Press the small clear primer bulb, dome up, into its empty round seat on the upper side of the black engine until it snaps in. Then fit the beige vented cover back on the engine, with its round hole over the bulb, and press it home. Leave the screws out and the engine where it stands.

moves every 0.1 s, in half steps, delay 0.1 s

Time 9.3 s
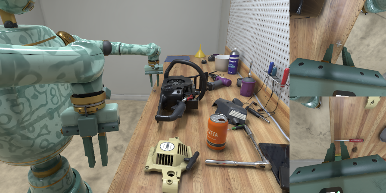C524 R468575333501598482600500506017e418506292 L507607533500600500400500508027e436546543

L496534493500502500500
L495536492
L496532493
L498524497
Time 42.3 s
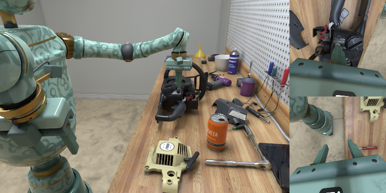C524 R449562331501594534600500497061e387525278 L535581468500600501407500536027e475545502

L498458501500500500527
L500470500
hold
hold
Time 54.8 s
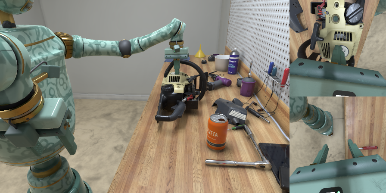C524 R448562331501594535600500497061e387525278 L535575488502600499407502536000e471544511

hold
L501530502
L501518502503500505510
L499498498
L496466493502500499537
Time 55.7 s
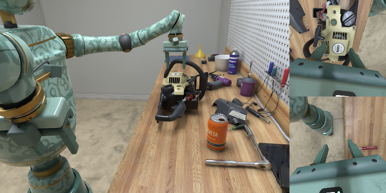C524 R449562331501594534600500497061e387525278 L532563484500600501407500536070e471534512

L492476491e499478503
hold
L498498501
hold
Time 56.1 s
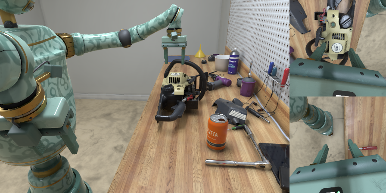C524 R449562331501594534600500497061e387524278 L531560483501600501407500536070e471531513

hold
hold
L488510489499500498507
L478524476497498495518
L468536466497498492500
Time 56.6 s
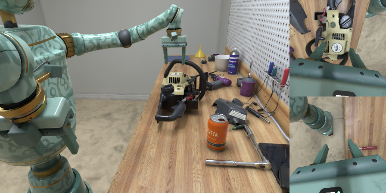C524 R449562331501594534600500497061e387524278 L530562481501600500407501536088e470533515

L463542462497498492506
L467542464496498493500
L475538473497498495500
L486530485
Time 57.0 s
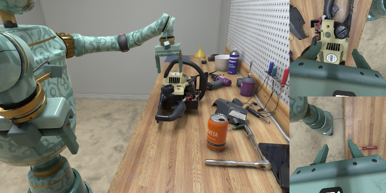C524 R449562331501594534600500497061e387524278 L523571474507600498406507534094e467539518

L495522496
L500512500
hold
L498500501499500498500
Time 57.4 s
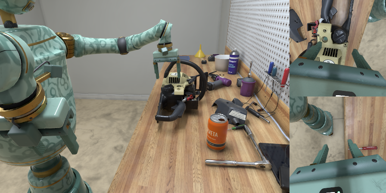C524 R449562331501594534600500497061e387524278 L522575473508600498406508534094e466541518

hold
hold
L500510500
L499524498499500503500
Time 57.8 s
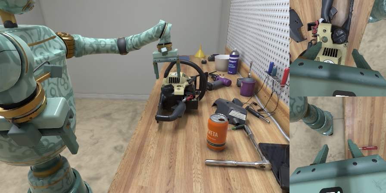C524 R449562331501594534600500497061e387524278 L522575473508600498406509534094e466542519

L501534497
L502538499
L500534500
L500524500
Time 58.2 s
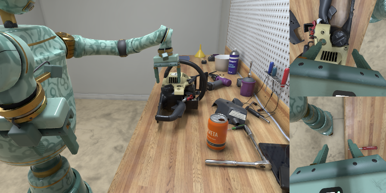C524 R449562331501594534600500497061e387524278 L523582473507600498406507534094e465546518

L500516500
L500512500
L500510500
L500510500
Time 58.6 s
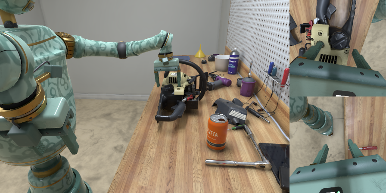C524 R449562331501594534600500497061e387524278 L523586473507600498406508534094e465547518

hold
hold
hold
L498506501500500504476
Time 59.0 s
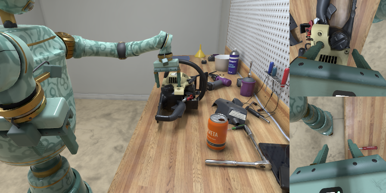C524 R449562331501594534600500497061e387524278 L523586473508600497406509534093e465548519

hold
hold
hold
L498506501
hold
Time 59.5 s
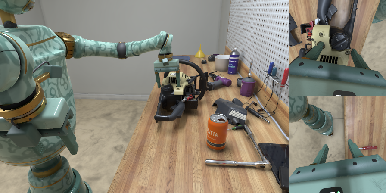C524 R449562331501594534600500497061e387524278 L523586472508600497406508534085e465548518

hold
L499504503
L499500503
L498496501
L498490501
L498486501
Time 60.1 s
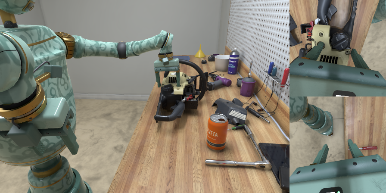C524 R449562331501594534600500497061e387524278 L523585472506600497406507534085e465547518

L498478501
L498472501
L498468501
L498470501
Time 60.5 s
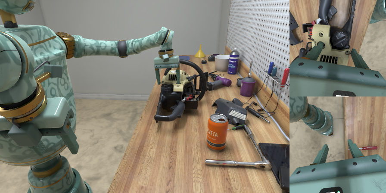C524 R449562331501594534600500497061e387524278 L523581473506600497406506534085e466544518

L500476500
L500486500
L500494500502500496500
hold
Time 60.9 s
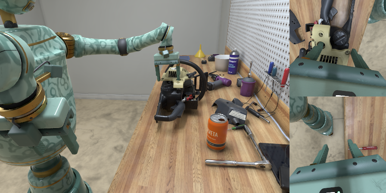C524 R449562331501594534600500497061e387524278 L523578473506600497406507534085e466542518

L498496501
hold
L500500500
L500506500503502498500
L500510500504502495500
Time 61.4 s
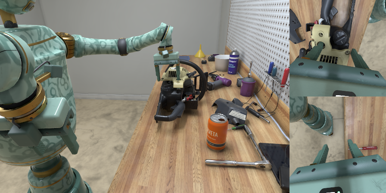C524 R449562331501594534600500497061e387524278 L523578473507600498406507534085e466543518

L500512500504502495500
L498514501
L498514501503500498500
L500510500
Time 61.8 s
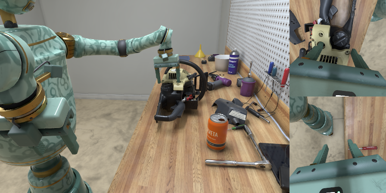C524 R449562331501594534600500497061e387524278 L523582473508600499407508535085e466545518

L500508500
L498506501
L498502501
hold
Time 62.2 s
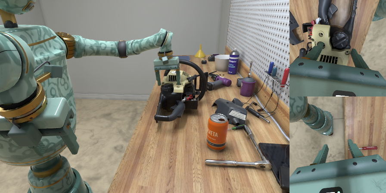C524 R449562331501594534600500497061e387524278 L523584473508600500407508535085e465546518

L500498500
hold
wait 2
L498500501
hold
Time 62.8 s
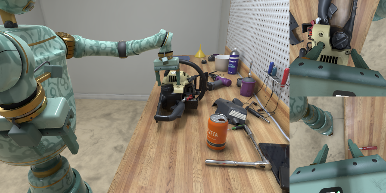C524 R449562331501594534600500497061e387524278 L523584473508600500407508535085e465546518

L498502501
L500502500
L500502500
L498502501
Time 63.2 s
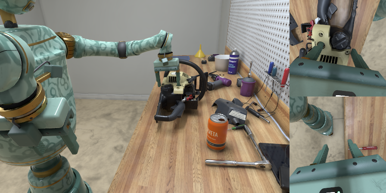C524 R449562331501594534600500497061e387524278 L523585473508600500407508535085e465547518

L498502501
L497502499
L497502499502500499500
L500502500
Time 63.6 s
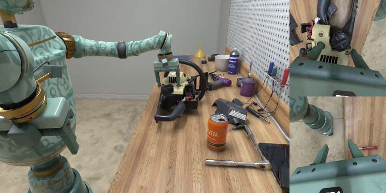C524 R449562331501594534600500497061e387524278 L523586473509600500407509535085e465547518

L500502500
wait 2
L498502501
L498504501500500500510
L497504502500500500506
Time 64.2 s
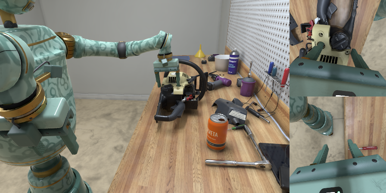C524 R449562331501594534600500497061e387524278 L523586473509600500407509535095e465547518

L497504502
hold
L497502502
L497498502
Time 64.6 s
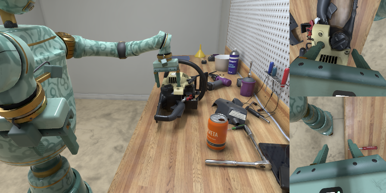C524 R449562331501594534600500497061e387524278 L522586473510599500407509535091e465547519

L497494502
L498482501
L498468501501500502497
L501450502501500502497
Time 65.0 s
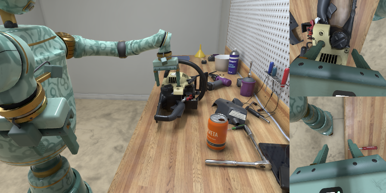C524 R449562331501594534600500497061e387524278 L522582473509600501407508535088e465545519

L506440506499500503460
L528450532499502506460e514476489
L550468559499502510460e518484479
L557490566500502512460
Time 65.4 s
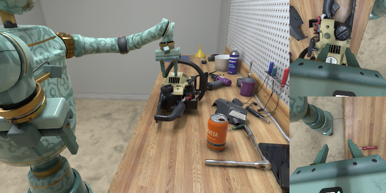C524 R449562331501594534600500497061e387525278 L528572479505600500407504536033e468540516

L551504560502502511467
L530518540
L512522519
L503522508
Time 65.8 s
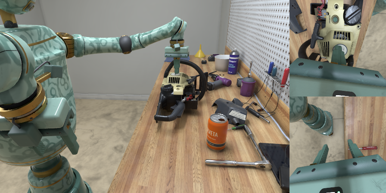C524 R449562331501594534600500497061e387524278 L535575488500600500407500537000e470540512

L499518503
L500516500
L500522500
L500526500
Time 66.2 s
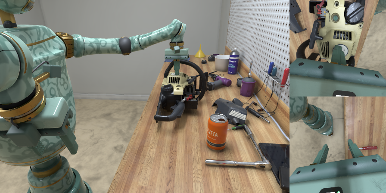C524 R449562331501594534600500497061e387524278 L535576488501600500407501537000e470541512

L500530500
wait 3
L500520500
L500508500499500503510
L496488498
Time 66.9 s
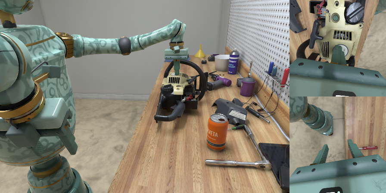C524 R449562331501594534600500497061e387525278 L535576488501600500407501537000e470540512

L492466495501500502538
L484442486
L480434480500500500530
L481442479
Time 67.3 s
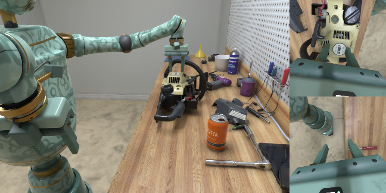C524 R449562331501594534600500497061e387524278 L533568486500600500407500537062e471534513

L486456483
L492476491
hold
hold
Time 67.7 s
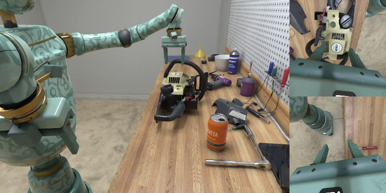C524 R449562331501594534600500497061e387524278 L531560483500600500407500537070e471530513

hold
L493478500
L484452498502500499503e492462510
L470434498501500494500e484444522
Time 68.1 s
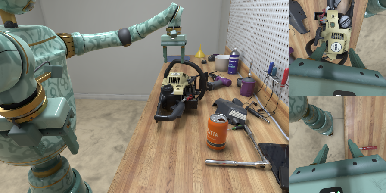C524 R449562331501594534600500497061e387525278 L529556483500600500407500537073e470527514

L454430499501500490507e470446538
L437442498501500483500
L427462497502500477505
L431478497501500476500
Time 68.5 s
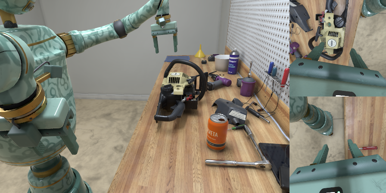C524 R449562331501594534600500497061e387524278 L517544482512599502408511537085e462519524

L444486498500500481500
L468492499499500491500
hold
hold
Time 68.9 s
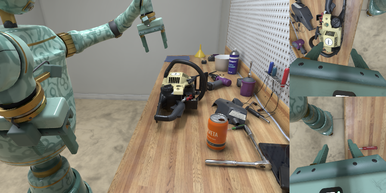C524 R449562331501594534600500497061e387524278 L510542482521598502409519536085e457519530

hold
hold
hold
hold
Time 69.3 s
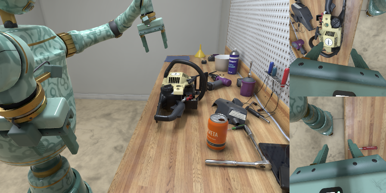C524 R449562331501594534600500497061e387524278 L510542482521598501409519537085e457519530

hold
hold
hold
hold
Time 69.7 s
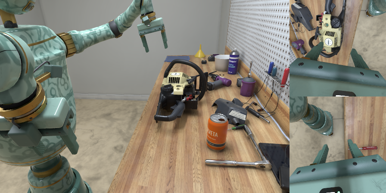C524 R449562331501594534600500497061e387524278 L510542482521598501409519537085e457519530

hold
hold
hold
hold
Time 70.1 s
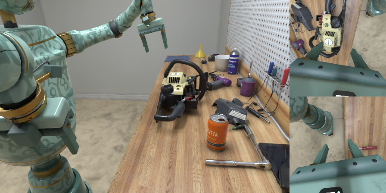C524 R449562331501594534600500497061e387524278 L510542482521598501409519537085e457519530

done
